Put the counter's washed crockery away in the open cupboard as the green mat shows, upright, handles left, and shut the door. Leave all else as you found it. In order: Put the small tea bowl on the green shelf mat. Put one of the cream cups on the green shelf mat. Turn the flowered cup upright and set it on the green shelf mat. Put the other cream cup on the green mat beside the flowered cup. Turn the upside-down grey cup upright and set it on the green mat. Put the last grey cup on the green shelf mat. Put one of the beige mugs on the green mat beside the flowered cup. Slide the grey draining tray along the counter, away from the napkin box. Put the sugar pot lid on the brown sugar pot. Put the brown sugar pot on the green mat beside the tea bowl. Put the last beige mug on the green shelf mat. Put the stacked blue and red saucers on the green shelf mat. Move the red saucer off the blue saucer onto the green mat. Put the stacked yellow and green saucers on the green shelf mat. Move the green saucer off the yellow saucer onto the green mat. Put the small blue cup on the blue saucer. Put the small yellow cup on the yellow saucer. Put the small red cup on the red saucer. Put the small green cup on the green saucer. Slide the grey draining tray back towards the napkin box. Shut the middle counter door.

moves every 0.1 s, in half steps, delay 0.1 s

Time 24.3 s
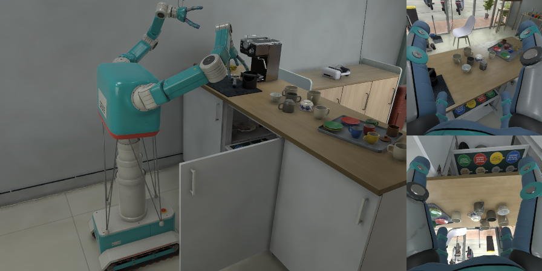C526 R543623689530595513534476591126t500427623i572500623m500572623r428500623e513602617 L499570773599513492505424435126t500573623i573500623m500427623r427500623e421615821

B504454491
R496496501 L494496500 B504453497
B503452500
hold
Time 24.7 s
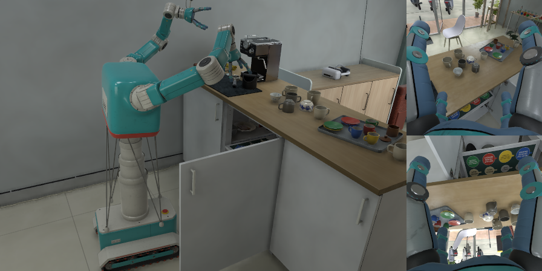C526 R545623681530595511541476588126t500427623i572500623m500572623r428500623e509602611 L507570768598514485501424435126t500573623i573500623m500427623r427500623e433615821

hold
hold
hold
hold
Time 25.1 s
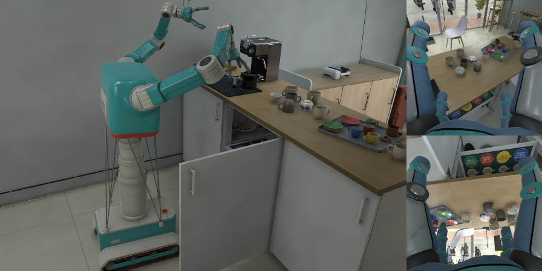C526 R544623682530595511539476589126t500427623i572500623m500572623r428500623e510602612 L504570769598513487502424435126t500573623i573500623m500427623r427500623e430615821

hold
hold
hold
hold
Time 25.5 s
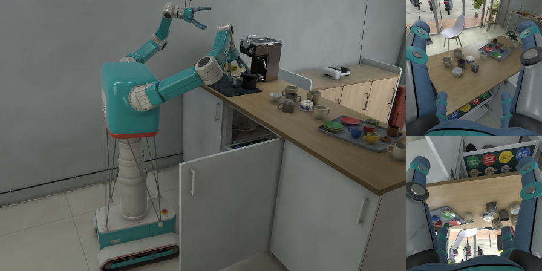C526 R543623680531595511541476588126t500427623i572500623m500572623r428500623e508602610 L506570767598513485500424435126t500573623i573500623m500427623r427500623e432615821

hold
B500500500
R497504500e506516503 L496504499e500508500
R496512490e513538501 L497518492e506520500
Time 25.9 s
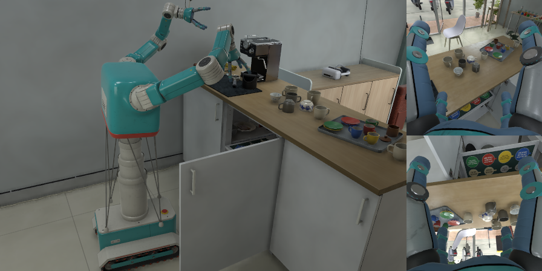C526 R543624681530595511541477588126t500427623i572500623m500572623r428500623e508602611 L506570768598513485501424435126t500573623i573500623m500427623r427500623e431615821

R503534508499498501500e520554514 L502528507500498500500e499530504
R507544515e520562517 L505544515e500540506
R497548503e519568510 L493546502e503548506
R494548492e517570500 L493548490e507550504
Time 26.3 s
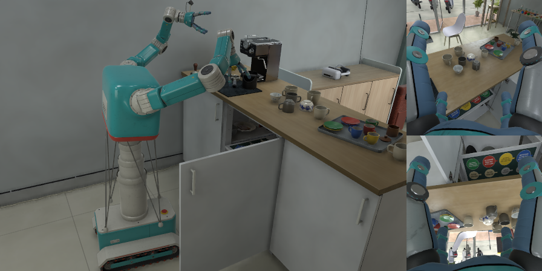C526 R544632682530595511541477588126t500427623i572500623m500572623r428500623e513616613 L506578769598514486502424435126t500573623i573500623m500427623r427500623e432624822

R500550492e516566498 L503550494e510550504
R501544496e514558500 L507544498499502501500e510546501
R497540497e513554504 L500540497e509544503
R496536499500502500500e511550505 L496536499e509540503
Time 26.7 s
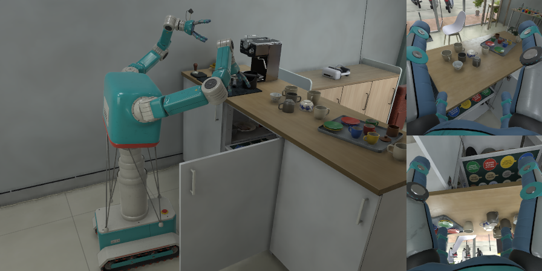C526 R544641681530595511541477588126t500427623i572500623m500572623r428500623e515626613 L507588768598514485501424435126t500573623i573500623m500427623r427500623e434632823

R499534499e511548505 L497534500e506538503
R501536499e511550505 L501536499e509538503
R499538499e513552504 L500540497e509542503
R499538499e513552504 L499538499e509542503
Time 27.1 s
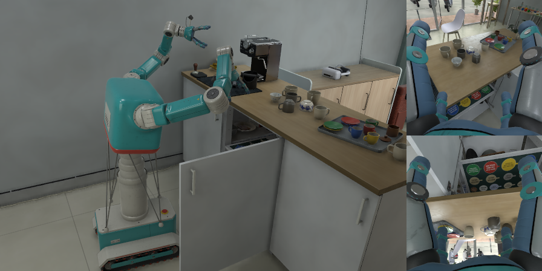C526 R544650680530595511541477588126t500427623i572500623m500572623r428500623e518637614 L507597768598514485501424435126t500573623i573500623m500427623r427500623e435640823

R497536500e513552504 L497536500e509540503
R496536499e513548504 L496534499e509538503
R497530500e509540503 L497530497e509534503
R499532499e508538500 L497532500e509536503
